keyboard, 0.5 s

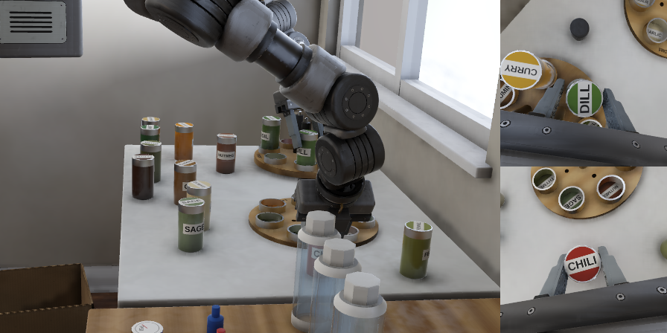R 137 449 1081, -6 82 56, 99 0 11, 43. L 152 432 1581, 25 90 -36, -81 0 -58, 56. Camera 514, 2 30 95, 100 -5 0

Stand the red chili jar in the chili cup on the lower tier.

R> a1 r47 w48 e1 x8 L> a16 r58 s9 z8
